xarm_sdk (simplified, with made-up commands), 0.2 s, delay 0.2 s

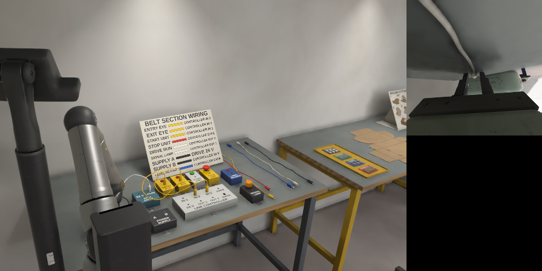R 281 -34 18, -66 43 -62, -55 -84 0, 26. Base. Camera -748 166 882, 79 -47 -39, -50 -87 3
arm.set_servo_cartesian([281.4, -34.3, 17.5, -179.8, 51.8, -33.2])
arm.set_gripper_position(199)
base.move(0.0, 0.0, 0.0)

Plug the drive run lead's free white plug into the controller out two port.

arm.set_servo_cartesian([282.3, -33.9, 16.8, -179.7, 51.7, -32.7])
arm.set_gripper_position(0)
base.move(0.0, -0.1, 0.0)
